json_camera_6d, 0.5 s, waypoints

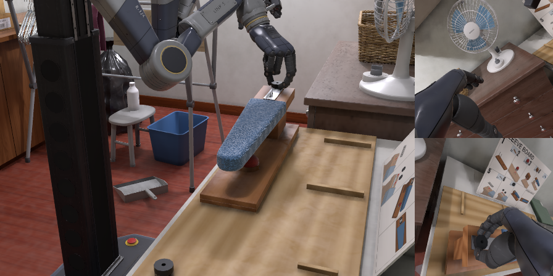R 172 -138 1167, 1 92 39, 67 28 -68, 22, tips 15 27 124, 24 64 125, 6 65 126, -10 43 56, -22 42 51. L 155 -359 1452, 32 91 26, -88 19 44, 96, tips 15 12 123, 21 -106 124, 4 -106 125, -13 -107 122, -28 -104 102. Base. Camera 477, -1 -92 -39
{"right": {"position": [0.172, -0.138, 1.167], "rotation": [0.739, -0.269, 0.618, 0.674, 0.281, -0.684], "gripper": 0.022, "thumb": [0.015, 0.027, 0.124], "index": [0.024, 0.064, 0.125], "middle": [0.006, 0.065, 0.126], "ring": [-0.010, 0.043, 0.056], "little": [-0.022, 0.042, 0.051]}, "left": {"position": [0.155, -0.359, 1.452], "rotation": [-0.357, 0.370, -0.858, -0.876, 0.187, 0.445], "gripper": 0.096, "thumb": [0.015, 0.012, 0.123], "index": [0.021, -0.106, 0.124], "middle": [0.004, -0.106, 0.125], "ring": [-0.013, -0.107, 0.122], "little": [-0.028, -0.104, 0.102]}, "base": [0.000, 0.000, 0.000]}

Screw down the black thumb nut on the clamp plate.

{"right": {"position": [0.171, -0.139, 1.167], "rotation": [0.767, -0.256, 0.588, 0.641, 0.290, -0.711], "gripper": 0.007, "thumb": [0.015, 0.033, 0.123], "index": [0.023, 0.061, 0.124], "middle": [0.006, 0.058, 0.123], "ring": [-0.011, 0.044, 0.055], "little": [-0.021, 0.041, 0.051]}, "left": {"position": [0.155, -0.359, 1.451], "rotation": [-0.357, 0.370, -0.858, -0.875, 0.188, 0.446], "gripper": 0.096, "thumb": [0.015, 0.012, 0.123], "index": [0.021, -0.106, 0.124], "middle": [0.004, -0.106, 0.125], "ring": [-0.013, -0.107, 0.122], "little": [-0.028, -0.104, 0.102]}, "base": [0.000, 0.000, 0.000]}
